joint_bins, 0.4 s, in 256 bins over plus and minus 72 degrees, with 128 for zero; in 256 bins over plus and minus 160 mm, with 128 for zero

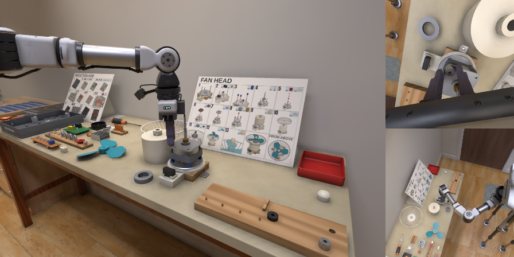R joints -54 95 95 97 86 85 -167, 767 55 915, 1 0 -100, 83 56 1, 26. Torso joints 662. Base. Camera 314 -320 1140, 79 52 -32, 54 -84 -3

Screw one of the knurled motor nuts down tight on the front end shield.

128 128 128 128 128 128 127 31 128 128 128 128
